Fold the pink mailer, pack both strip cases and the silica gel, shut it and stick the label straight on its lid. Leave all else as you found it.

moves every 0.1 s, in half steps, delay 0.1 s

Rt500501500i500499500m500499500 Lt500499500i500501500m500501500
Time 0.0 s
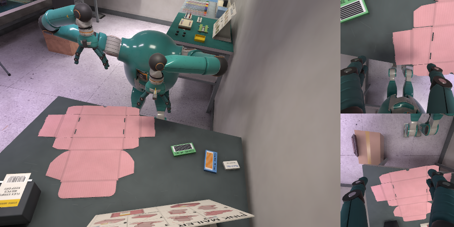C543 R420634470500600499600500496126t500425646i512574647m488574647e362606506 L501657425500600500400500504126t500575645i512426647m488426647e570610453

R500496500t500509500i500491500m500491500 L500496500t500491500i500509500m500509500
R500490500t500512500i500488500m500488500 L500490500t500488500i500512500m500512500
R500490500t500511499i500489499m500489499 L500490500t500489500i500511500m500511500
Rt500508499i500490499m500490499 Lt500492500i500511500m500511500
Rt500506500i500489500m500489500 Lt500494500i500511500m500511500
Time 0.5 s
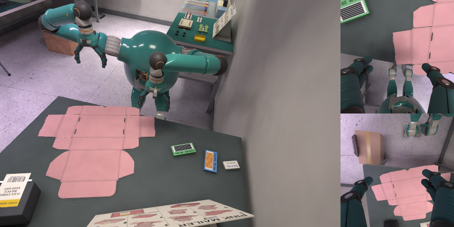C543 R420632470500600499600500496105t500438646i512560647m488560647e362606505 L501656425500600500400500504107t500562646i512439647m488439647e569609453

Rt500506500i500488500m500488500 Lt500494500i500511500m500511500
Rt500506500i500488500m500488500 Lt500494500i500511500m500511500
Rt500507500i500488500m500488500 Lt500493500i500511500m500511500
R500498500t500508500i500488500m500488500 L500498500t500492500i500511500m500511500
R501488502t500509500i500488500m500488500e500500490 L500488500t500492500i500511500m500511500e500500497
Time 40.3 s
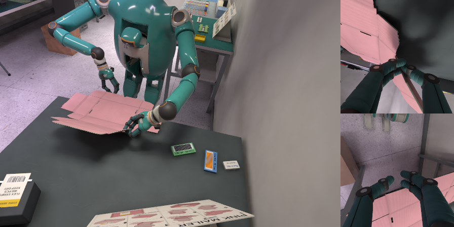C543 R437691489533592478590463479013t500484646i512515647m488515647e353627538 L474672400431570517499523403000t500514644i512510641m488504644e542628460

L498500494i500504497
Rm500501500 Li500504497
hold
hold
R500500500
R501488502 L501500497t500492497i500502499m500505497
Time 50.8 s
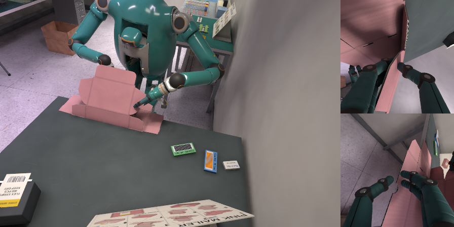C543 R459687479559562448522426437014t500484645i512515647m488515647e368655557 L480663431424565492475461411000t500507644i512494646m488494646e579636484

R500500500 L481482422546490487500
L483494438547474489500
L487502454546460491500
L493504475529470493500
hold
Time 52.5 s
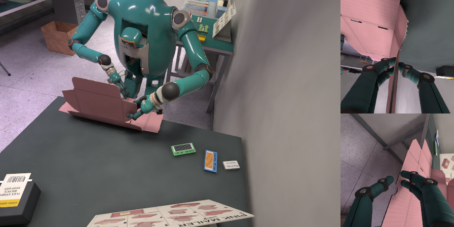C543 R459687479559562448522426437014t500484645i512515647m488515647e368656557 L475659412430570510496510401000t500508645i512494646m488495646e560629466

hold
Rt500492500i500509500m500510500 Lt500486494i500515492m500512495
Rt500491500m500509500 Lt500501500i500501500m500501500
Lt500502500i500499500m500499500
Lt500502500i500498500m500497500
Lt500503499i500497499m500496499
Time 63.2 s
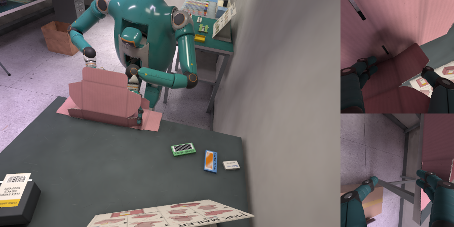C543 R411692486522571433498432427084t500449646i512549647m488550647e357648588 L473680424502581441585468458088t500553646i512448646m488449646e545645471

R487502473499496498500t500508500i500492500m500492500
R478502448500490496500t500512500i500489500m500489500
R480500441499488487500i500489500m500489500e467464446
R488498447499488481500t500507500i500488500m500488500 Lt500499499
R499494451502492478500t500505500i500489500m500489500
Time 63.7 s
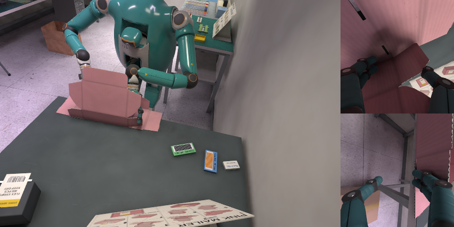C543 R408692477531569434498431427062t500460646i512539647m488538647e353644581 L473680424502581441585468458088t500553646i512448646m488449646e545645471

R507492452508494476500t500510500i500495500m500495500
R514488452518492487500t500505500i500496500m500499501 Li500491500
R518482452529488502500t500505500m500502501
R530474461545498513500t500503499i500497499m500500501 Lt500499501
R541470467561514520500t500502500i500502500m500506502
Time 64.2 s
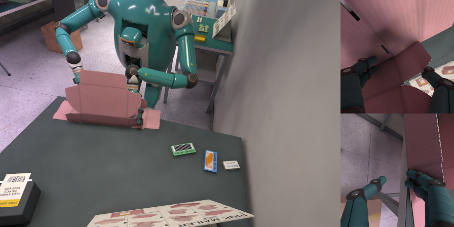C543 R411688466541575448497444417039t500468646i512527647m488522645e349636564 L473680423502580440585467459088t500553645i512449647m488449646e545645471

R555470470570526520500t500501500m500510503
R562472478570532516500i500507501m500505501
R563480491546522508500i500507501m500506500 Li500489499
R560494501519508504500i500508501 Lt500498500i500488499
R545502513505500502500m500505500e519502478
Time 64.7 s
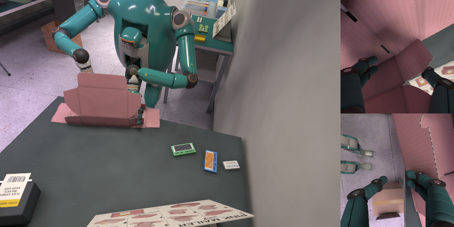C543 R424682463525596485482489402041t500470646i512527646m488529647e361631530 L473680423502580440585467459088t500554646i512449647m488449646e544645472

R534502517i500505501 Li500488499
R523500517m500499500
R516502515m500497500 Li500487499
R507502508
Ri500501500
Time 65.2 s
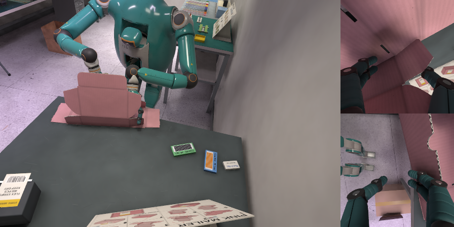C543 R431682467524596486483490402044t500470646i512531647m488530647e364632528 L473680423502580440585467459087t500553645i512449647m488449646e544645471

hold
Li500486498
R496500495t500496500i500504500m500504500
R478498483i500505500
R459492466
R454470464i500506500
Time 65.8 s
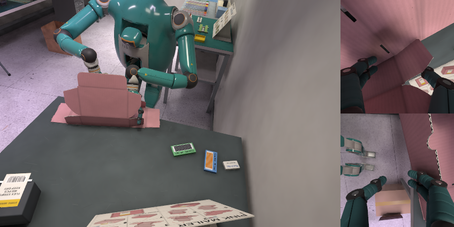C543 R430682466524596486483490402047t500467646i512531647m488532647e363632528 L473680423502580440585467460087t500553645i512449646m488449646e544645471

R459454471i500507500
R465464477 Li500486499
R471486479
R472500489 Lt500500501
R467502502 Li500486499
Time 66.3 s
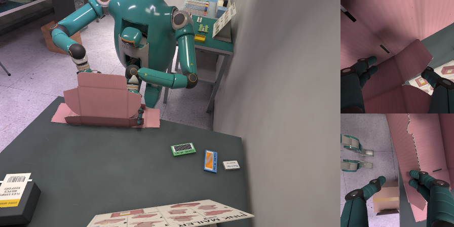C543 R420674459524596486483490402051t500466646i512534647m488533647e361626527 L473680423503580440585467460087t500553645i512448646m488449646e544645471

R440498516i500503500
R418494521498494501500 Lt500499500
R429498506488470502500i500501500 Li500485499
R458504486479444506500
R473504474476432509500
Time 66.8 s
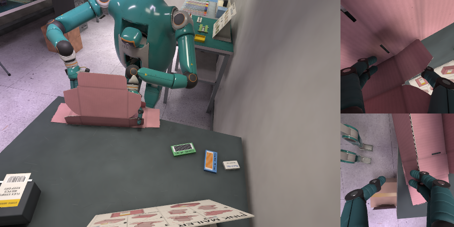C543 R405674462524596484492486401051t500466646i512535647m488533647e353623536 L473680423503580440585467459088t500554646i512449647m488449646e544645471

R474502471474432510500i500501500
R474502471473430508500 Li500485498
R475504473473430508500i500498500
R480508471473430508500m500506501 Lt500498499
R487510471471430509500 Li500484498
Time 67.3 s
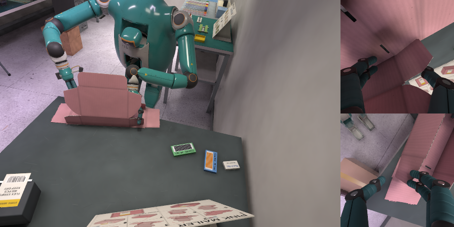C543 R397674455529593477552465422049t500466646i512535646m488529646e351622537 L473680423502580440585467459088t500553646i512449647m488449646e545645471

R493510471471430509500m500507501
R493510471473430508500m500504500
R492508469473430508500m500499500
R492510469471430509500 Lt500500501
R492512469472432511500
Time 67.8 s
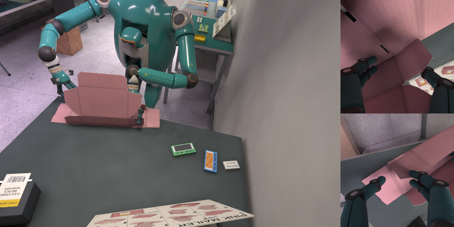C543 R395676447538589475588457481051t500466646i512533646m488535647e353623534 L473680423502580440585467460087t500552645i512449647m488449646e545645472

R492512467472432511500i500500501 Lt500501501
R492514462474430510500 Li500483498
R493518460474430510500i500496500
R495520459472430511500i500493500 Lt500499500
R497524458472436511500i500488500
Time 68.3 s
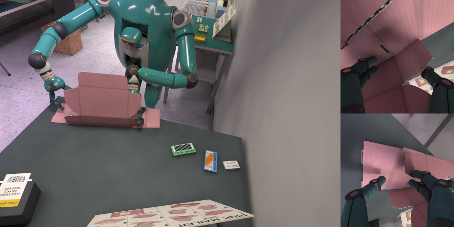C543 R393678439546586480582468548055t500466646i512543647m488533647e361623525 L474680423502580440585467460089t500554646i512448647m488449646e545645472

R497522471481462507500i500481499 Lt500499499
R497520486492488507500i500473499
Ri500467498
Ri500463497
Ri500460496 Li500483497
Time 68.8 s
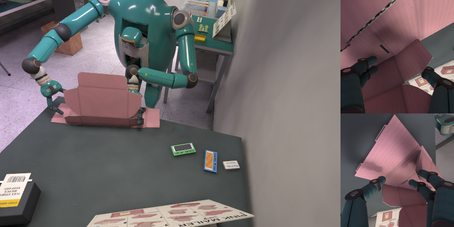C543 R394678434550585484563477574060t500466646i512553646m488533647e368622517 L474680423502580440585467460088t500553645i512448647m488449646e544645472

Ri500457495
Ri500454494
Ri500451492
R492520490496504506500i500449490 Lt500500501
Ri500447488
Ri500446487 Li500484498
Ri500446486
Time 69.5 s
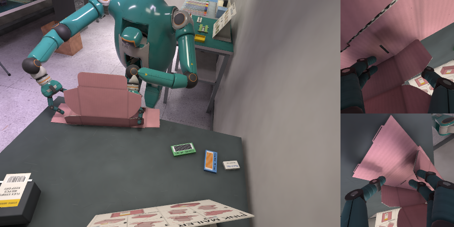C543 R394678435551585485562476574058t500466646i512549647m488533647e368622517 L474680423503580440586467460089t500553646i512447646m488449646e544645472

Ri500446485
hold
Rm500503500
R488516492t500509500i500488499m500493501 Lt500499500
R487506494t500512500i500497500m500489501 Li500486499
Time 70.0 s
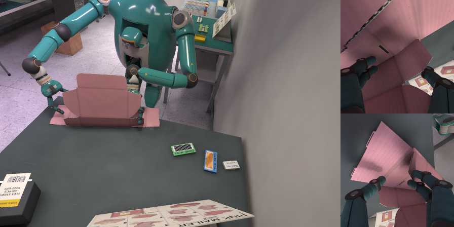C543 R394678434550585485563476574051t500466646i512540646m488530646e368622517 L474680423502580440585467460089t500554646i512447646m488449646e544645472

R476492494t500512500i500499500m500488500
R464476495t500509500i500499500m500496500e481478505
R464472484500514500500t500503499i500494500m500499499 Lt500498500i500486499
R480486465504538494500m500500499
R498500449508558488500t500504498i500490499m500494498
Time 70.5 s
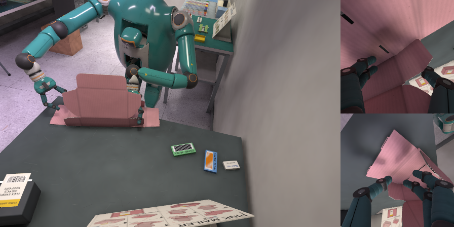C543 R387674432548586480569477569033t500480645i512540647m488520647e365618518 L474680423502580440585467459089t500553646i512447647m488449646e545645471

R505506440511570485500t500506498i500492499
R508508437513576484500t500503501i500494500m500497501 Li500487498
R510508436513578484500i500489501m500499502 Li500487499
R510520447510560488500i500489501m500500501 Lt500499499
R504538464504530494500i500488500m500499500 Li500488499
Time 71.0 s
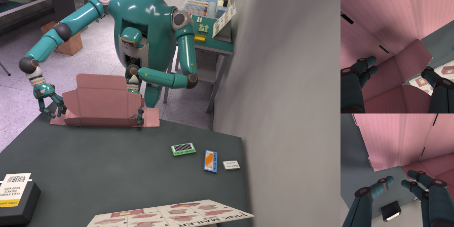C543 R389674415540582460591461511021t500484645i512527647m488516647e370619514 L474680423502580440585467459088t500553646i512447647m488449646e545645471

R501540480t500505499i500497499m500496499
R499524492500502500500t500516493i500491496m500488495
R499508498t500499500i500495500m500501500 Li500488499
Ri500498501m500504501 Lt500500501
Ri500499502
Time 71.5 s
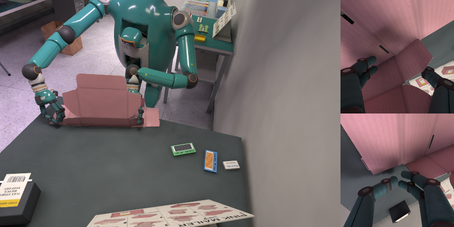C543 R389680412538582458591459504006t500490643i512516645m488511645e377620510 L473680423502580440585467459088t500553645i512447647m488449646e545645471

hold
hold
R500506500
Li500489499
hold
R500504500
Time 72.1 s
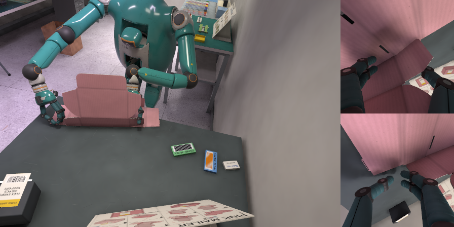C543 R389680412538582458591460504014t500484645i512515647m488515646e377620510 L473680423502580440585467459089t500554645i512447647m488449646e545645471

Lt500498500
R500502500499500498500
R499500496495498493500
R497504493492496490500 Li500489499
R500514494493496492500
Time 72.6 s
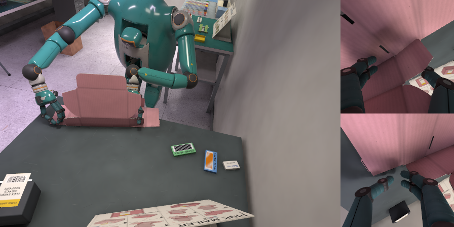C543 R389680412540581457591458505014t500484645i512515647m488515646e376621510 L473680423502580440585467459088t500553645i512447647m488449646e545645471

R500522496
R499518498
hold
R499502498 Lt500499501
Li500490499
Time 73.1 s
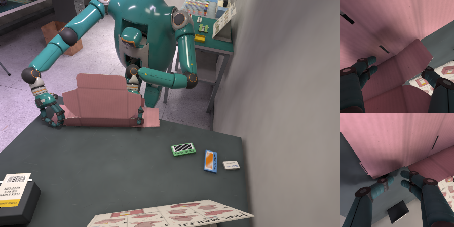C543 R389683411543578455589455508014t500484645i512515647m488515646e379622509 L473680423502580440585467459088t500553646i512448647m488449646e545645471

hold
R500504500
R502506499
R501508497 Lt500498500
R502508499
R502506506
R500508517502500499500t500499501
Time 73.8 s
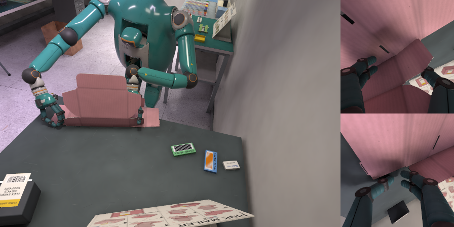C543 R389684411543578455589455508013t500485645i512515647m488515646e380622508 L473680423502580440585467459088t500553646i512448646m488449646e545645471

R497510527502506499500 Lt500499499
R497512531502510499500
R498516539502514499500
R498520546502518499500t500496502 Lt500499500i500490500
R500524551502520499500t500495502
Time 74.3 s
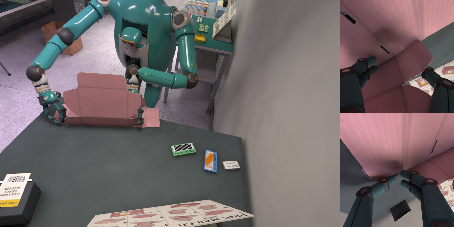C543 R389684416540577451589455502011t500487645i512515647m488515646e370628519 L473680424502581441585467459087t500553645i512448646m488449646e545645471

R504528554504520500500
R507532557506518500500t500493502
R509536557507518497500t500492503 Lt500500501
R511538551507516497500t500491503 Li500488500
R513540546507514497500t500489504
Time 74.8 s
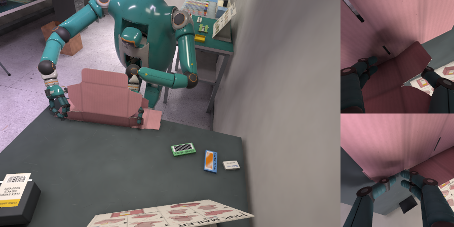C543 R389684427530576443589455487009t500489644i512515647m488515646e359631533 L474681424502581442584468457087t500552645i512450646m488449646e545645472

R512542538t500488504 Li500487500
R512542532509504496500t500487505 Li500486500
Rt500485505
R511540524511502496500t500484505 Li500485500
Rt500483505
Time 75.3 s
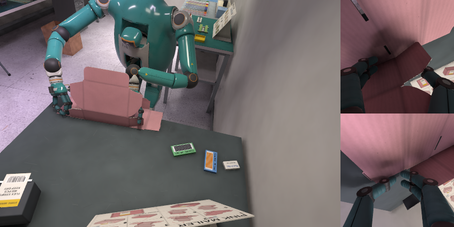C543 R389684431526576440588455482009t500489643i512515647m488515646e357633538 L474681425502581442584468457087t500553646i512450646m488449646e545645472

Rt500483505 Li500484499
Rt500482506 Lt500500499
R507532519t500482506 Li500483499
R505524513512500498500t500481506
R499518509515500505500t500482505 Li500482499
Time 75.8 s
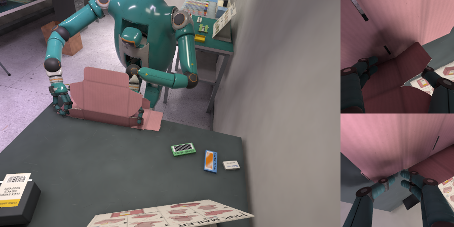C543 R390684431527576441587455482012t500486645i512515647m488515646e356633538 L474681424502581442584468457087t500553645i512450646m488449646e545645471

R493514505519498516500t500482504
R487512499523496528500
R479508495527496537500 Li500482498
R477506491526494541500 Lt500499501i500482498
R479506489526492541500
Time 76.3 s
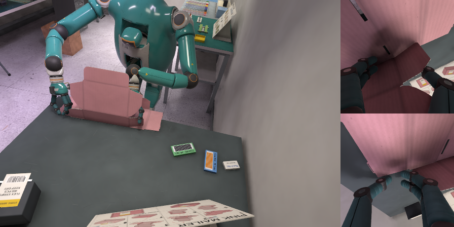C543 R388683430510589455596479480021t500477647i512515647m488515646e359627529 L474680424502581441584467458088t500554645i512449647m488449646e545645471

R481504488526492539500t500495501
R485502489523494538500t500504499
R493512494514496525500t500512497
R497524499t500513497
R497530503503500501500 L499520498
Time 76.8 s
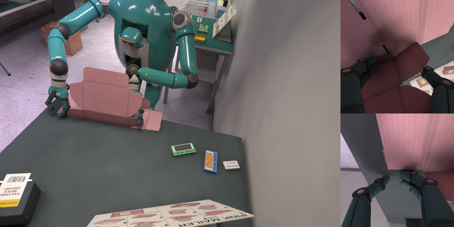C543 R384684428485594471598510484021t500477647i512515646m488515646e367619516 L474680424502581441584467458089t500553646i512447647m488449646e545645471

R496532506t500505499 L499518498t500499500
R497530514 L499516496i500485498
R496528523i500503503
R495528532504504500500i500505504 Li500486498
R493528539504508500500m500500501 Li500487498
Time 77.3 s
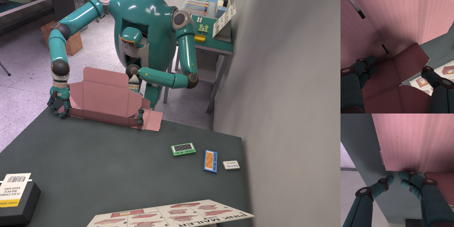C543 R385685430486594470598510484012t500484646i512511644m488515646e367620517 L474680424502581441584467458089t500553646i512445646m488449646e545644471

R494528541504510500500i500508505 Li500488499
R497528542504510500500 Li500489499
R498528539504508500500i500510506 Li500491499
R498528535504508500500i500511506
R498528529i500513506m500500499 Li500492499
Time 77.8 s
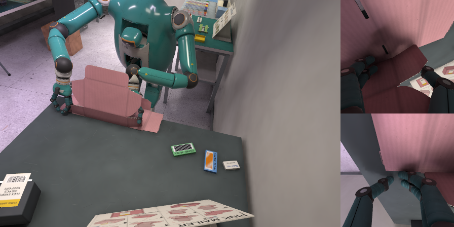C543 R385685436483594470597510476011t500484646i512510644m488515647e363621521 L474680424502581441584467457090t500553646i512444646m488449646e545644471

R498530524507504502500i500514506 Li500493500
R500530522i500514506 Lt500500499i500494500
R500530522506500500500i500515506 Li500495500
R501532519 Li500496501
Ri500515505 Li500496501
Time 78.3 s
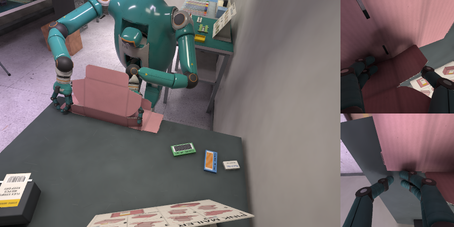C543 R384684438482594471596510473013t500484646i512512646m488515646e362622522 L474680424502581442584467457090t500553645i512444646m488449646e545645471

R500530517t500496500i500520505m500504501 Li500497501
R499510515508502499500t500488500i500531503m500512500 L502516495499502496500i500497501
R498490516507508497500t500480500i500541501m500520500 L503518492501504497500t500500501
R498482533498520484500t500476500i500548498m500525500 L503520492502506499500i500497501
R494478556490534469500i500543492 L503520492502506499500i500497501
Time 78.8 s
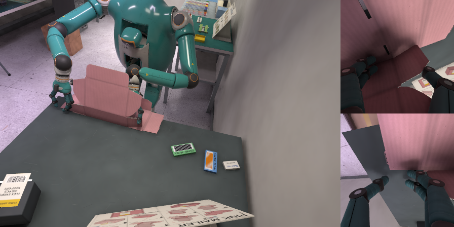C543 R384682440483595474595508469047t500469646i512538649m488529647e361621522 L473680424499582443583469454090t500554645i512446646m488449646e546645471

R491484583484546457500i500515496 L503522492502506499500i500498501
R493492595481552451500i500490500e435516627 L503522492502506499500
R507502602483554449500t500498500i500480503 L502522495502504499500t500497500i500499501
R525508600483554449500i500483502 L503522497i500500501
R533512599481554450500 Lt500496501i500500501
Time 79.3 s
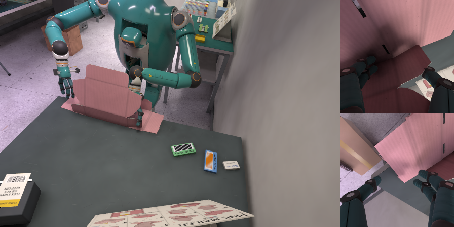C543 R384679464508592461567466434074t500455646i512550646m488543647e346624550 L473681423493583445581473448090t500554645i512446647m488449646e549643471

R536514600481554451500 Li500500501
R549526595483548455500
R562536583485542461500 Li500501501
R565538563489534466500
R562534545492528473500 Li500501501
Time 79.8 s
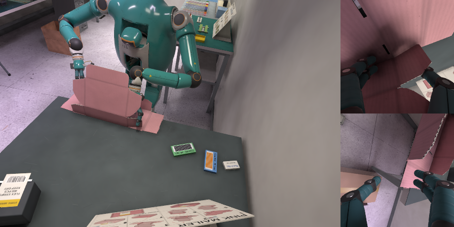C543 R397683488521577440514437423072t500455646i512544646m488544647e347634585 L473681423492583445581474448088t500553646i512446647m488449646e549643472

R557530519494520483500 Lt500499500
R551526498496512489500 Li500502501
R549524488497508493500
R547522489500506494500 Lt500499499
R529514493500504496500 Li500502501
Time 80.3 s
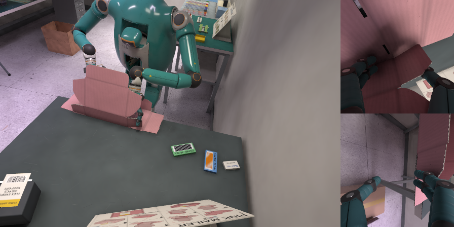C543 R412690490522571433494433426072t500455646i512544646m488544647e361650595 L473681423492583445581474448088t500553646i512447646m488449646e549643472

hold
Li500502501
hold
Li500502501
hold
Lt500500501i500503502
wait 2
R508494493500504504500i500497500m500497500
R512486487497508510500
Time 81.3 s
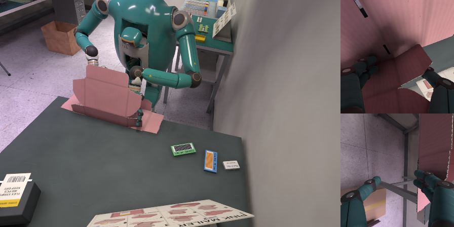C543 R414691490523571433492433426072t500455646i512544646m488544647e364653594 L473681423492583446581474448089t500554646i512447647m488449646e549644472

R505488479498506505500t500501500m500498500
R494496474499500498500t500503500
R490502469499496492500t500505500i500496500m500496500
R491502465498494488500t500511498i500490499m500491499
R494502468499492485500t500501500i500500501m500501500 Lt500498500i500503501
